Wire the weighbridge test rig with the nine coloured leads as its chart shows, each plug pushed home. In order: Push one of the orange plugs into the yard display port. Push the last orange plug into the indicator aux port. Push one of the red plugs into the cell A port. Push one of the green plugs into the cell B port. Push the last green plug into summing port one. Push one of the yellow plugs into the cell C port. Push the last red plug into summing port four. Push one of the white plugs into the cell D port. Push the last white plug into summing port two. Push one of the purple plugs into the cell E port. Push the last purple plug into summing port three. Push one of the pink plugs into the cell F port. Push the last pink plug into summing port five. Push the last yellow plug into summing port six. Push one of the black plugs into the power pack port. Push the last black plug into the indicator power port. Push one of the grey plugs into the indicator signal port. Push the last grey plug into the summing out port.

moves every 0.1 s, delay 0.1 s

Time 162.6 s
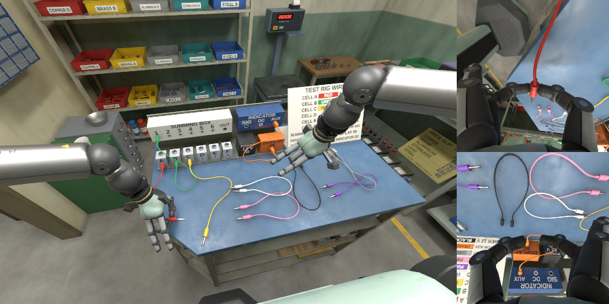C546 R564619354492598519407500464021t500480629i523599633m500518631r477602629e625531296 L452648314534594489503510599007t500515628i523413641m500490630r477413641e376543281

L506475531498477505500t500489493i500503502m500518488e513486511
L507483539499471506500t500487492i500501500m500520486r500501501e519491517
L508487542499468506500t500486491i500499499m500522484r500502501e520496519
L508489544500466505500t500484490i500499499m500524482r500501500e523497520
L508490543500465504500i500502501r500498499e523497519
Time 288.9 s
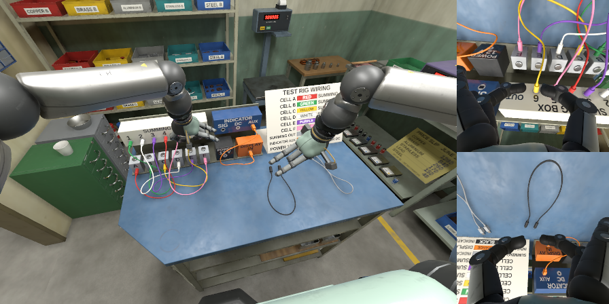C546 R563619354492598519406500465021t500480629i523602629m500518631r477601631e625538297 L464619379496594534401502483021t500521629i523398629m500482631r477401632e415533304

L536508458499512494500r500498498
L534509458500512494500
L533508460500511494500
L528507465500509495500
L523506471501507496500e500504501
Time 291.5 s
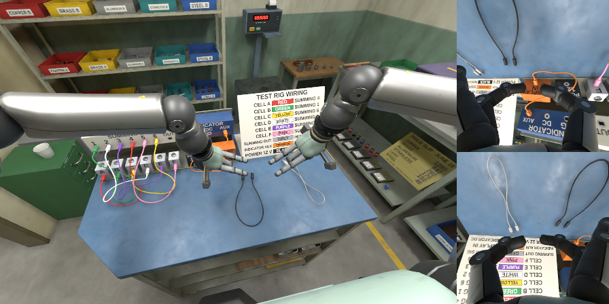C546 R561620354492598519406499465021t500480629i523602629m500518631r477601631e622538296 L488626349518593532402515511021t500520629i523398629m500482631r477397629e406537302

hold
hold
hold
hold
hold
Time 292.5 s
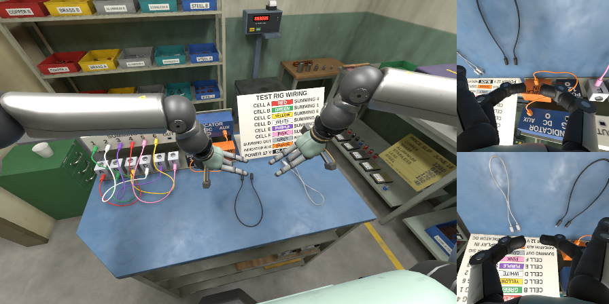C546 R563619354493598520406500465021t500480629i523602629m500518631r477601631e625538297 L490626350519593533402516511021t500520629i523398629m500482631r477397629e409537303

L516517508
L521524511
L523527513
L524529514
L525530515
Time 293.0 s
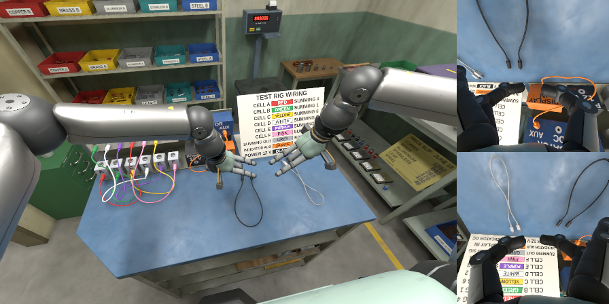C546 R563619354493598519406500465021t500480629i523602629m500518631r477601631e625538297 L499637356518593532402515511024t500522629i523398629m500480631r477397629e418544307

L524529514
L523527513e533517504
L520524511
L516519509
L509511504
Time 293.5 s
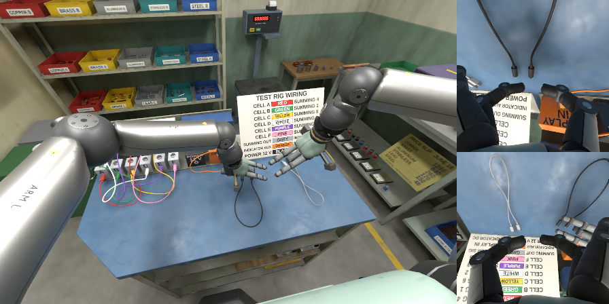C546 R562620354493598520406500465021t500480629i523602629m500518631r477601631e625538297 L512653363518593532402515511024t500522629i523398629m500480631r477397629e435555310

hold
L499499499500499500500
hold
hold
hold
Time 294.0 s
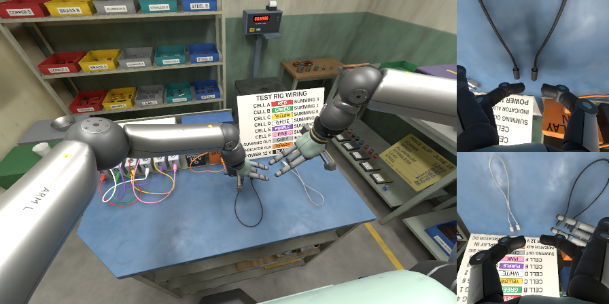C546 R562620354493598520406500465021t500480629i523602629m500518631r477601631e625538297 L514655365518593533402515510024t500522629i523398629m500480631r477397629e439558310

L501510501500499500500
L502521504500497500500
L502524504
L501520503501498499500
L500515501
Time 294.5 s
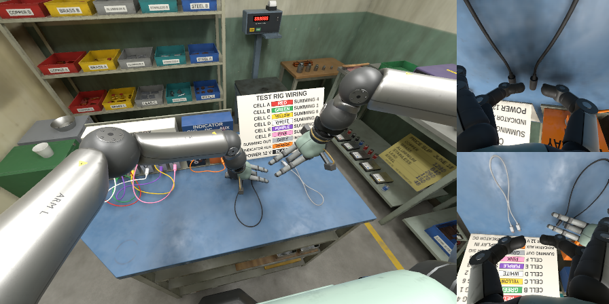C546 R562620354493598520406500465021t500480629i523602629m500518631r477601631e625538297 L515663367517593533401515507024t500522629i523398629m500480631r477397629e443563310

L499511499
L499506498500500500500
hold
Lt500502503
Lt500503504
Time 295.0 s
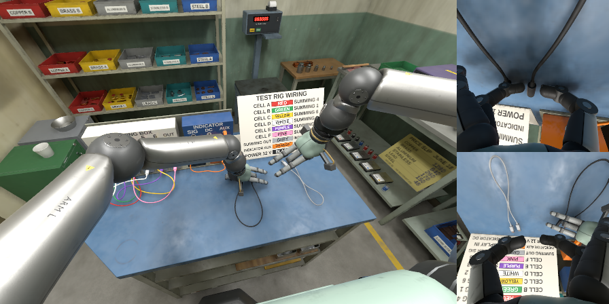C546 R562620354493598520406500465021t500480629i523602629m500518631r477601631e625538298 L515666368517593534401515507022t500520626i523398629m500480631r477397629e444566310

hold
L501503496t500504505
L500502496t500504505
L500502496t500504505
L500503496t500504505
hold
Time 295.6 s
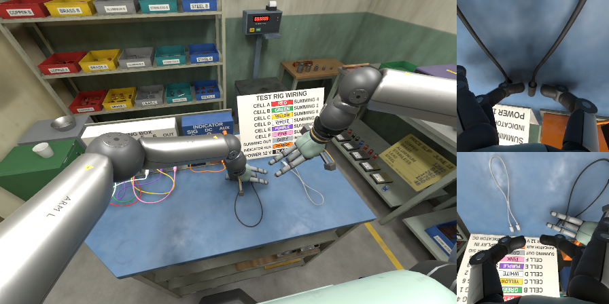C546 R562620354493598520406500465021t500480629i523602629m500518631r477601631e625538298 L515666367516593534401515507023t500521628i523398629m500480631r477397629e444566309

hold
Lt500501502m500502500
Lt500496501m500505500
Lt500496500
Lm500505500
Lt500498501m500505500
Lt500498501m500505500
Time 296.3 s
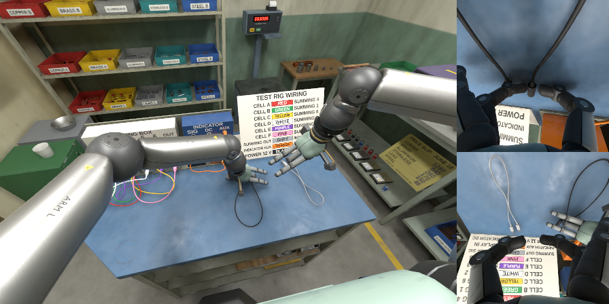C546 R562620354493598520406500465021t500480629i523602629m500518631r477601631e625538298 L515666367516593534401515507015t500517628i523398629m500485631r477397629e444566309

Lm500505500
Lt500503501m500501499
Lt500497498i500501501m500510494r500503503
Lt500491495i500503503m500519487r500506505
L499500497t500486492i500505505m500524482r500506505
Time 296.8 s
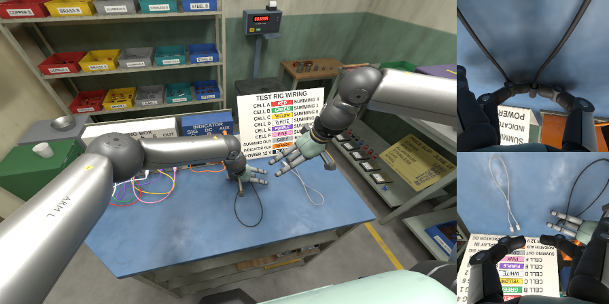C546 R562620354493598520406500465021t500480629i523602629m500518631r477601631e625538298 L515666367517593534401515507009t500516627i523398629m500489630r477397629e444566309

L499493497i500506505m500523483r500506505
L499483498t500484492i500506505m500524483r500506505
L499469499t500487494i500506505m500520487r500506505e497481503
L499459499t500491496i500507505m500516491r500507505e497474503
L499450499t500493496i500507505m500514492r500506504e495470502
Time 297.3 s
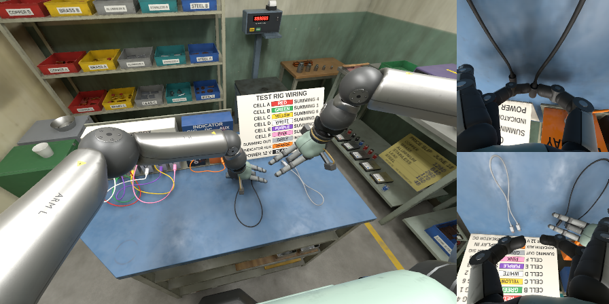C546 R562619354493598519406500465021t500480629i523602629m500518631r477601631e625538297 L515659366517593533401516507008t500515628i523405635m500489631r477406637e442561310

L496443498i500507504m500513492
L488443498499499501500i500506504m500514491r500503502
L480449498499497501500t500491494i500505503m500516489r500503502
L466464498499494501500t500489493i500505502m500519487r500502501
L452478498499493501500t500488492i500502501m500521485r500501500e465485494
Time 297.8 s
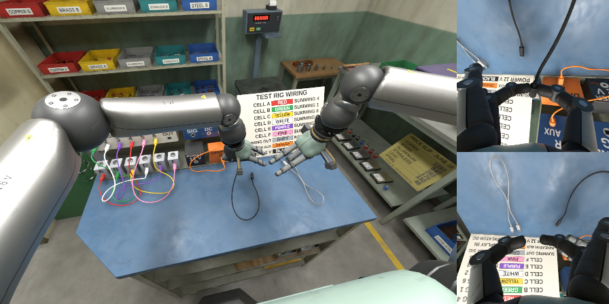C546 R562619354493598519406500465021t500480629i523602629m500518631r477601631e625538297 L510630366516593533401515504008t500515628i523414642m500490631r477413641e435543310

L443490498499492501500t500486491i500502501m500523483e460490492
L438497498499491501500i500504502m500522484r500502501e458496490
L440505497499491501500t500490494i500504502m500517488r500506503e461502489
L447512498499491501500t500493496i500504502m500512492
L459525499499493501500
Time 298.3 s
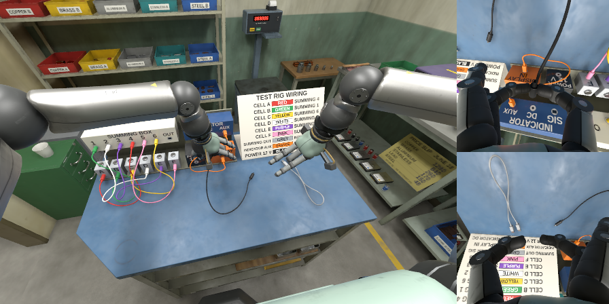C546 R563619354493598519406500465021t500480629i523602629m500518631r477601631e625538297 L481626365509594534402514489008t500515628i523420644m500490631r477416643e413539305

L471537501500496501500i500501500r500503501
L482543504500497501500
L489542507
L493536509i500501500m500514492r500501500e507519503
L495529510t500491494m500516489
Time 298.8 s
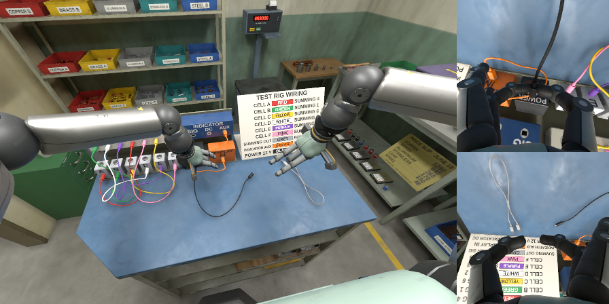C546 R563619354493598520406500465021t500480629i523602629m500518631r477601631e626538297 L466645367505594533403512480008t500515628i523422645m500490631r477422645e406551303

L496524509t500489493m500519487
L497519508t500490494m500518488
L499510504t500491495m500515490r500501501
Lt500492497m500514492
L499499499
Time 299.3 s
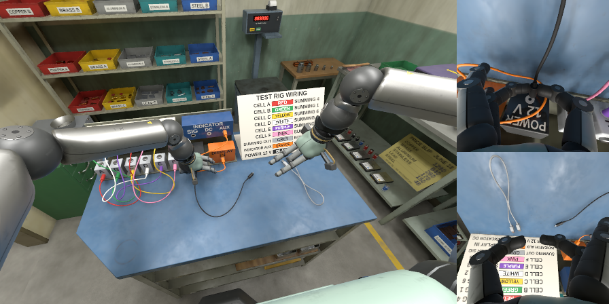C546 R563619354493598520406500465021t500480629i523602629m500518631r477601631e625538297 L465658372505594534403512481008t500515628i523423645m500490631r477423645e409558304

Lt500492496r500500499
Lr500499499
hold
hold
L500500505502499500500
L500501510503499500500
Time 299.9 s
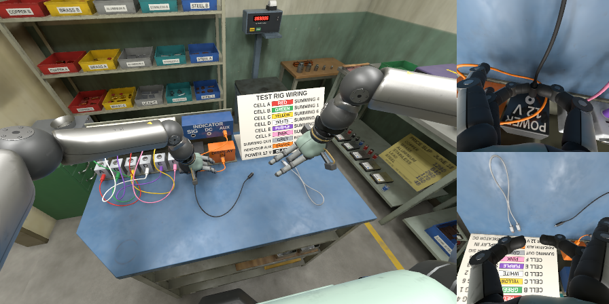C546 R563619354493598520406500465021t500480629i523602629m500518631r477601631e625538297 L465658372505594534403512481007t500515629i523423645m500490631r477423645e409558304

L500500507
L500499502501500500500
hold
hold
hold
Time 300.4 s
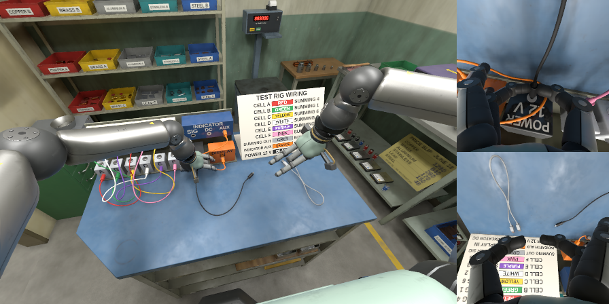C546 R563619354493598520406500465021t500480629i523602629m500518631r477601631e625538297 L465658376505593536403513480007t500515629i523423645m500490631r477423645e410559304

hold
L499499502499502500500
L499499506498504500500
L498499508498505500500
L498499509499504500500t500491495i500499500m500516490
L498498507501502500500t500489494m500518488
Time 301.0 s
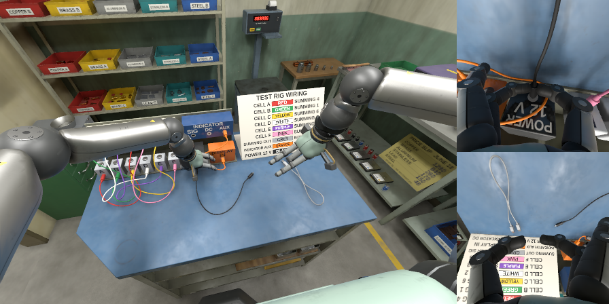C546 R563619354493598520406500465021t500480629i523602629m500518631r477601631e625538297 L465658378506594534402512485007t500515629i523423645m500490631r477423645e412559305

Lt500487492m500520486
L499498504t500486491m500523484
L499498502t500484490m500525482
Lt500482488m500527479
hold
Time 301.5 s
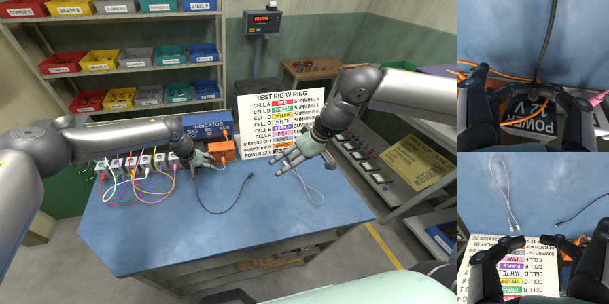C546 R563619354493598520406500465021t500480629i523602629m500518631r477601631e625538298 L464659379507594534402512487007t500515629i523422645m500490631r477423645e412559306

hold
Lt500484489i500498499m500525481r500498499
Lt500491494i500488494m500513490r500490496
Lt500500499i500481488m500499498r500480489
Lt500503500m500493500r500480487
Lt500504500i500485489m500492500r500485489
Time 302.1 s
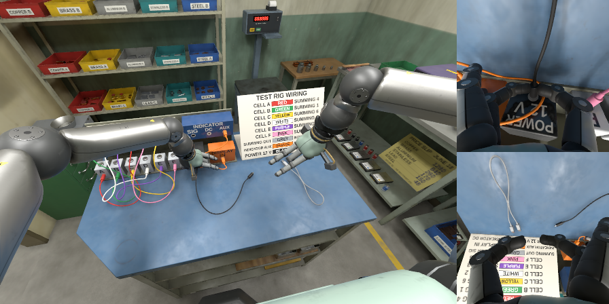C546 R563619354493598520406500465021t500480629i523602629m500518631r477601631e625538298 L464658379507594534402512487008t500515629i523410639m500489630r477409638e412559305

Li500486488m500493500r500490491
Lt500502500i500487489m500497500r500493493
Li500490491m500500501r500495495
L500500494500498501500m500501500r500495495
L501504487501495502500r500497497
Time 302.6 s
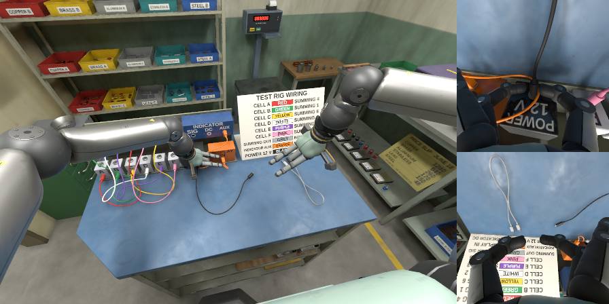C546 R563619354493598520406500465021t500480629i523602629m500518631r477601631e625538297 L464658379506594534402512486018t500519629i523392624m500482631r477400631e412558305

L502505486501495502500i500500499r500498498
Lt500499500i500500499
Li500500499
Li500498498
hold
Li500497497
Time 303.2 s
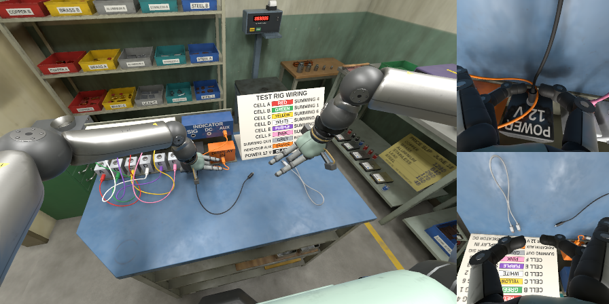C546 R563619354493598520406500465021t500480629i523602629m500518631r477601631e625538297 L465660375503594535402510481017t500518629i523396628m500483630r477401632e412559305

Li500499498
Li500501500m500501500
Lt500496500i500501501m500504500
Lt500495500m500505500
Li500498498m500505500
Lt500496500m500505500
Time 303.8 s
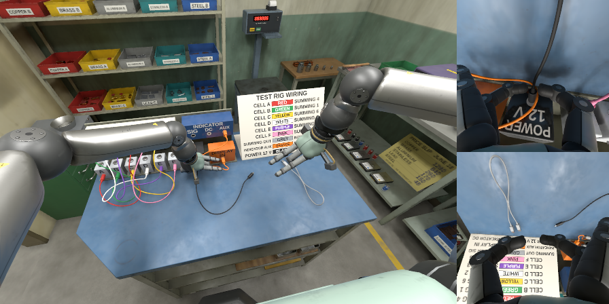C546 R563619354493598520406500465021t500480629i523602629m500518631r477601631e625538297 L465660375503594535402510481012t500516629i523399631m500486631r477401632e412559305

Lt500497500i500499499m500505500
Lt500497500m500505500
Lt500496500m500502500
Lt500499499m500504498
Lt500496497i500501500m500508495r500500499
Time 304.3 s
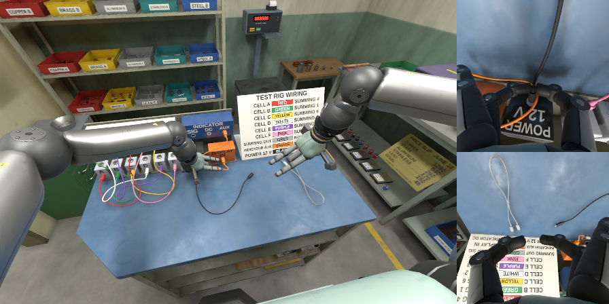C546 R563619354493598520406500465021t500480629i523602629m500518631r477601631e625538297 L465660375503594535402510481003t500512629i523400631m500491631r477401632e412559305

Lt500493495i500504503m500513492r500503503
L499499500i500507505r500505504
L499498502501501499500i500505504r500505504
L498497504501503499500i500503502r500505504
L497497507501504500500i500501501r500505503
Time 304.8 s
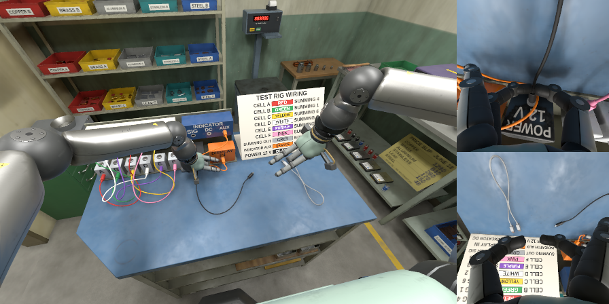C546 R563619354493598520406500465021t500480629i523602629m500518631r477601631e625538297 L465660375503593535402510482001t500511628i523409639m500492630r477406636e412560305

L497497509
L497497512501501500500i500502501m500511494r500503502
Li500501501r500505503
hold
L498497505i500502501r500503502
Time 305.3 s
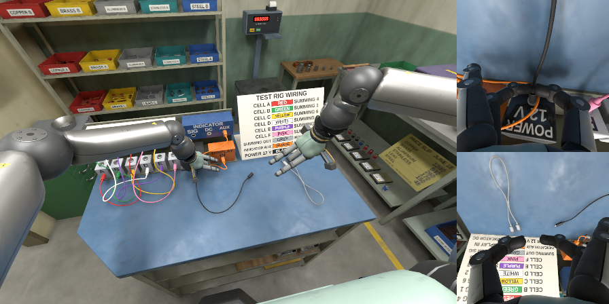C546 R563619354493598520406500465021t500480629i523602629m500518631r477601631e625538298 L465660377505594535401510486001t500511628i523412640m500493630r477412640e412560306

L499497501i500501501r500502501e500496500
hold
L499498501i500502501r500501500
Li500501500r500501500
Lr500502501
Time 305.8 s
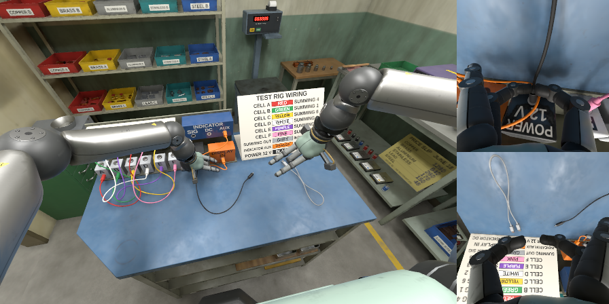C546 R563620354493598519406500465021t500480629i523602629m500518631r477601631e625538298 L465660377505593536401510486001t500511628i523413641m500493630r477417643e412559305

Li500501500r500503501
Lt500496497i500498499m500508495r500498499
Lt500501499i500490494m500499498r500488493
Lt500506501i500487491m500492500r500483489
Lt500507501i500486489m500491501r500484488
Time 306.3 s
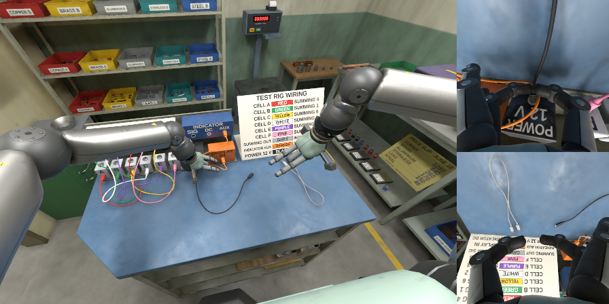C546 R563620354493598520406500465021t500480629i523602629m500518631r477601631e625538297 L465660377505593536401510486003t500512628i523408638m500491630r477411640e412559305

Lt500507501i500492493m500491501
Lt500506501i500495495m500496501r500493495
Lt500502500i500498498
hold
L499500496500498500500t500499500
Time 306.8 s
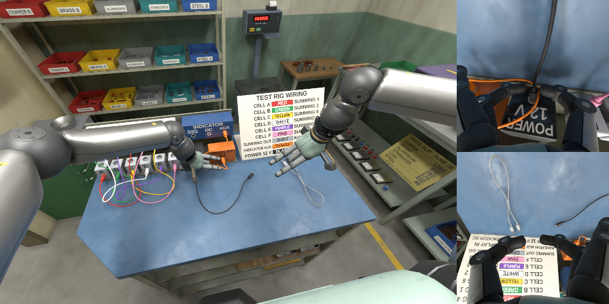C546 R563620354493598520406500465021t500480629i523602629m500518631r477601631e625538297 L465660377505593536401510486019t500519629i523398630m500483631r477398629e412559305

L500501494500495500500
hold
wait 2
Lt500497500m500503500
Lt500495500m500505500
Lm500505500
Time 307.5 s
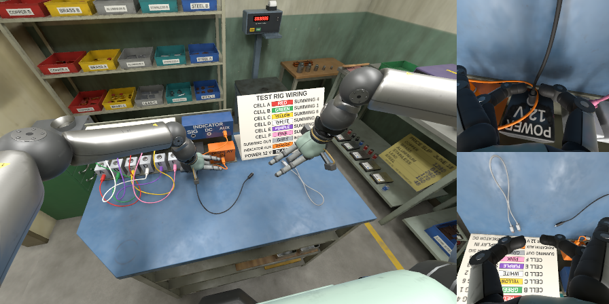C546 R563620354493598520406500465021t500480629i523602629m500518631r477601631e625538297 L465660376503593536402510482017t500518629i523398629m500483631r477397629e412559305

Lt500496500m500505500
Lt500497500m500505500
Lt500497500m500505500
Lt500496500m500505500
Lt500496500m500505500
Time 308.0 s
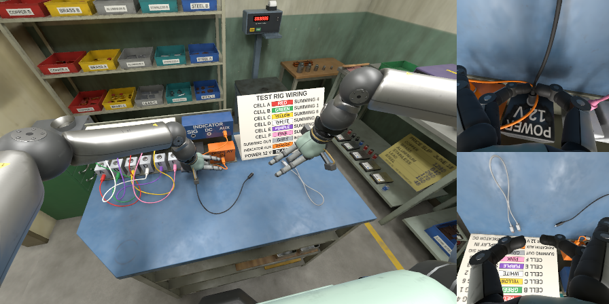C546 R563620354493598520406500465021t500480629i523602629m500518631r477601631e625538297 L465660376503593536402510482005t500513629i523398629m500491631r477397629e412559305

Lt500499499m500504498r500501501
Lt500495497i500504503m500509495r500505504
Lt500493495i500506505m500513492r500506505
Lt500492495i500506505r500506505
Li500506505r500506505
L498498500500503499500t500493496i500506505r500506505
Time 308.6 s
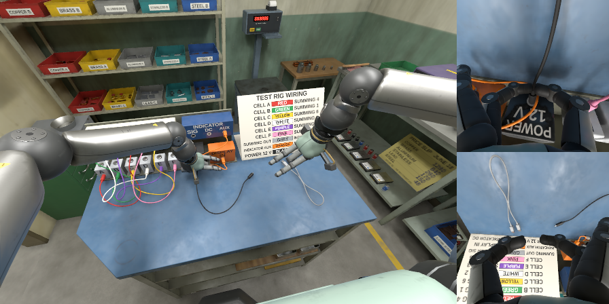C546 R563620354493598519406500465021t500480629i523602629m500518631r477601631e625538297 L465660376503593536402510482000t500511629i523403633m500493631r477403633e412559305

L498497502499505499500i500507505r500507505
L497497505i500507504r500507504
L498498507i500507504r500506504
Li500507504r500507504
L498498505501500500500i500507504r500507504
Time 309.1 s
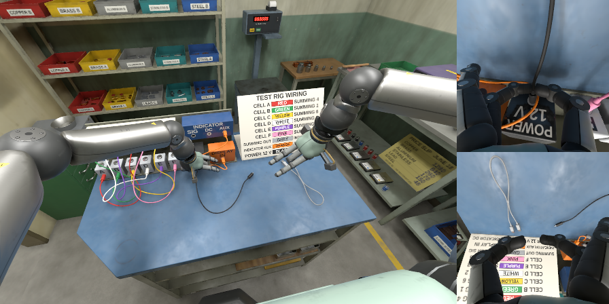C546 R563620354493598520406500465021t500480629i523602629m500518631r477601631e625538298 L465660377505594534401511487000t500511628i523413640m500493631r477412640e412559306

L498498501i500507504r500504502
L499498498r500503501
Li500504502r500503501
hold
Lr500503501
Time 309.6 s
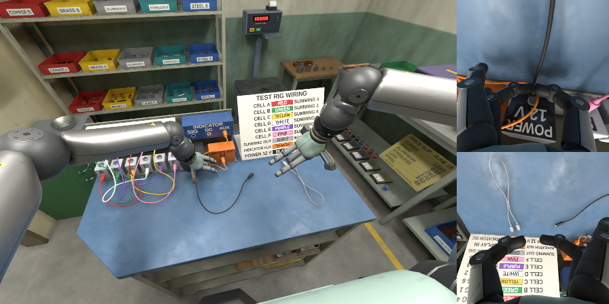C546 R563620354493598519406500465021t500480629i523602629m500518631r477601631e625538297 L465660376505594535401511487000t500511629i523421645m500493631r477419644e411559305

hold
Lt500494496i500499499m500511493r500501500
Lt500498498i500491495m500504496r500491496
Lt500504500i500486492m500495499r500483491
Lt500507501i500482489m500491500r500481488
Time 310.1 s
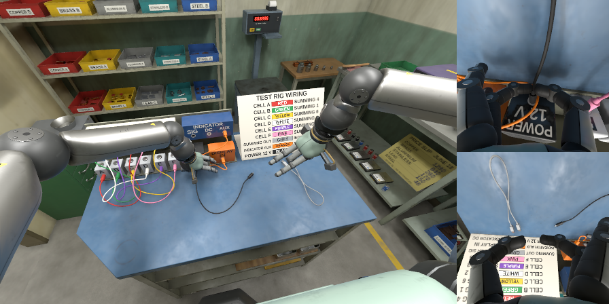C546 R563620354493598520406500465021t500480629i523602629m500518631r477601631e625538297 L465660376505594535401511487001t500511628i523418643m500492631r477417643e411559305

Lt500507501i500484489m500491500r500487491
Li500489491r500490492
Li500493494m500497500
Lt500501500
L499499498500499500500
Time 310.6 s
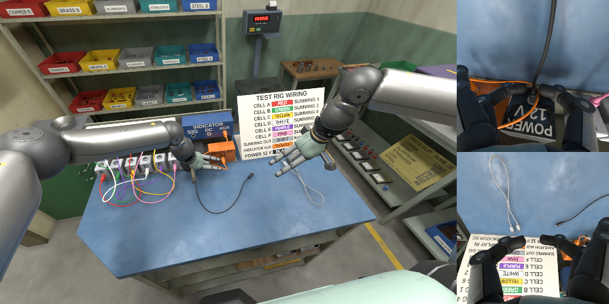C546 R563620354493598520406500465021t500480629i523602629m500518631r477601631e625538297 L465660376505593535401511487017t500518629i523399630m500483630r477399630e411559305

L500500496500496500500r500499499
L500501495500495500500
hold
hold
hold
R485507503501510500500t500498500m500502500 L500496496t500502500m500499500
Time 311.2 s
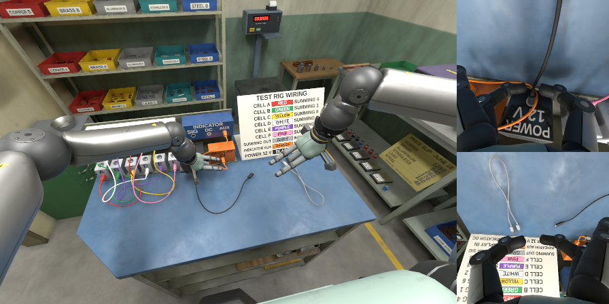C546 R563620354493598520406500465021t500480629i523602629m500518631r477601631e625538297 L465660375503594535402511482018t500519629i523398629m500483630r477397629e412560305

R470514507502522501500 L501491493
R459519511503529502500 L500481490
R453522513505533502500 L500471486m500499500e492481498
R450525513506536503500e445504543 L500461481
R449526513507537505500e436500540 L497456476
